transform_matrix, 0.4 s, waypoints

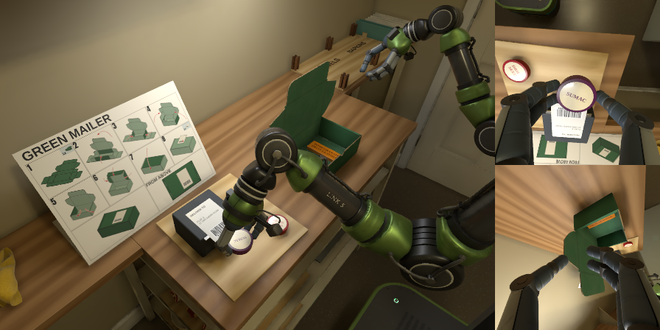R 558 -239 228, 34 57 -74, -86 52 0, 27, tips 0 -23 145, 12 22 146, -12 21 146. L 478 433 116, 9 0 -100, 2 100 0, 51, tips 0 34 145, 12 -34 147, -12 -34 147. Base. Camera 191 731 720, 49 -55 -68, -74 -67 1
right matrix: -0.384 -0.857 0.344 0.558 -0.638 0.516 0.572 -0.239 -0.667 0.000 -0.745 0.228; gripper: 0.027; thumb: 0.000 -0.023 0.145; index: 0.012 0.022 0.146; middle: -0.012 0.021 0.146
left matrix: -0.996 0.020 0.088 0.478 0.020 1.000 0.001 0.433 -0.088 0.002 -0.996 0.116; gripper: 0.051; thumb: 0.000 0.034 0.145; index: 0.012 -0.034 0.147; middle: -0.012 -0.034 0.147
base: 0.000 0.000 0.000

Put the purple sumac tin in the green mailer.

right matrix: -0.383 -0.857 0.345 0.558 -0.637 0.516 0.572 -0.239 -0.669 -0.001 -0.744 0.228
left matrix: -0.978 0.021 0.208 0.507 0.020 1.000 -0.005 0.254 -0.208 -0.001 -0.978 0.129; gripper: 0.037; thumb: 0.000 0.025 0.144; index: 0.012 -0.027 0.146; middle: -0.012 -0.026 0.145
